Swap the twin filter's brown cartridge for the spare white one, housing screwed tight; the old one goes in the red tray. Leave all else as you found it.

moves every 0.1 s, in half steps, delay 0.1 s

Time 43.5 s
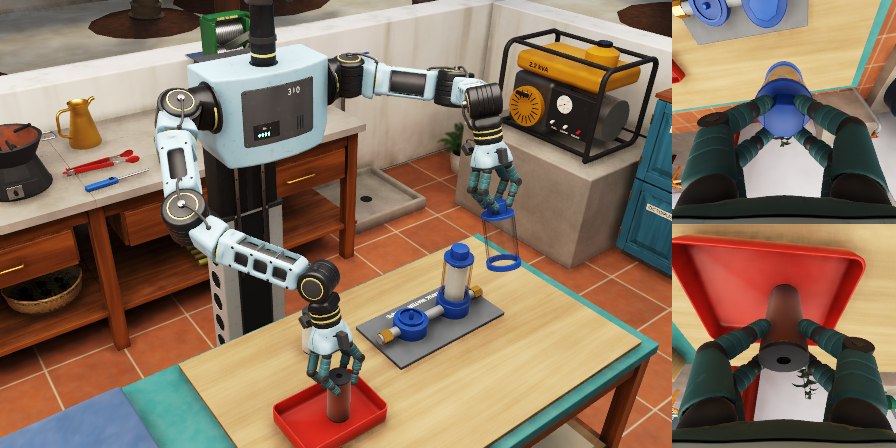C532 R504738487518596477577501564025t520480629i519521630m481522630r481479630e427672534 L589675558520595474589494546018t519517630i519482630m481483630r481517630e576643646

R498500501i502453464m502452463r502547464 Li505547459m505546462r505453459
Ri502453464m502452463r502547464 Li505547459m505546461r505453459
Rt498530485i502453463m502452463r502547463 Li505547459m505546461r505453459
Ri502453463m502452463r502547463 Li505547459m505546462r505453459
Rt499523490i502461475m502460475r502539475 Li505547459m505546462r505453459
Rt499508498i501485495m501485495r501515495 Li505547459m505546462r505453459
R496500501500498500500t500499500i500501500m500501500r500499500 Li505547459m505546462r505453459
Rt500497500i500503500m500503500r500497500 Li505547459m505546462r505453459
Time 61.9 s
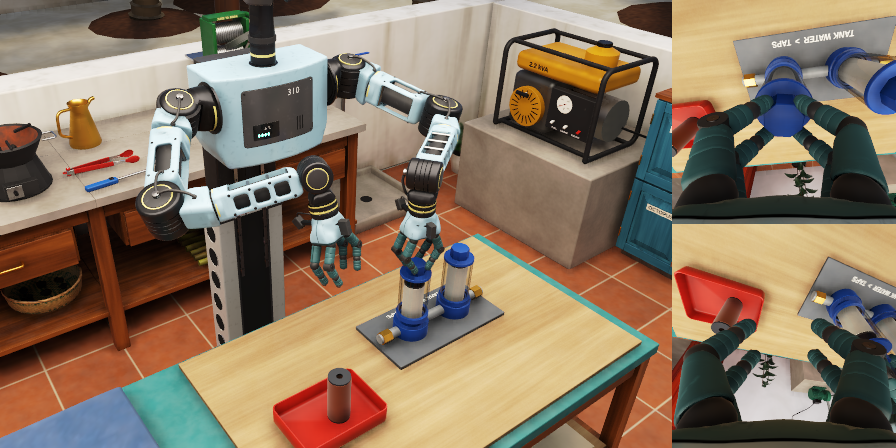C532 R505703531525595483557500582053t519465631i519534631m481534631r481466631e417665530 L548711551500600500589500546018t519517630i519482630m481483630r481517630e565655626

L497510503i506547459m507546461r506453458
L499510503i506547459m507546461r506453458
Li506547458m507546460r506453458
Li506547458m507546461r506453458
Li506547459m507546461r506453458
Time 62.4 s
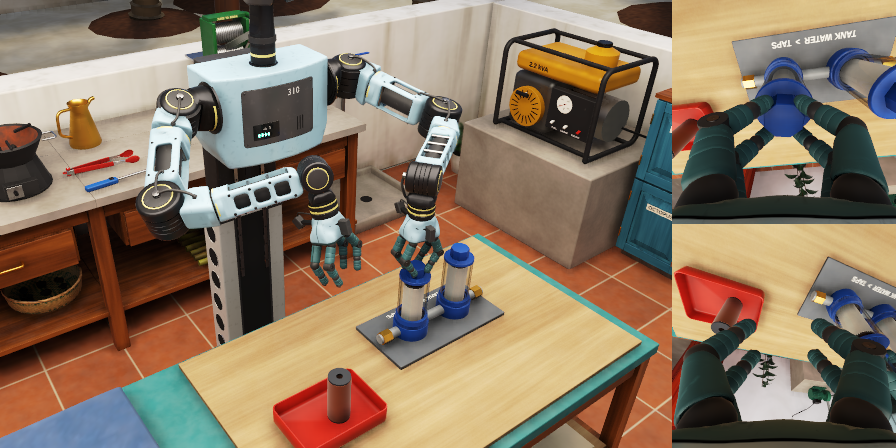C532 R505703531525595483557500582053t519465631i519534631m481534631r481466631e417665530 L548713551500600500589500546018t519517630i519482630m481483630r481517630e565655626

Li506547459m507546461r506453458
Li506547459m507546461r506453458
Li506547459m507546461r506453458
L497502503500508500500i506547459m507546461r506453458
L497502503500518500500i506547459m507546461r506453458
L497502503500536500500i506547459m507546461r506453458
L497502503500556500500i506547459m507546461r506453458
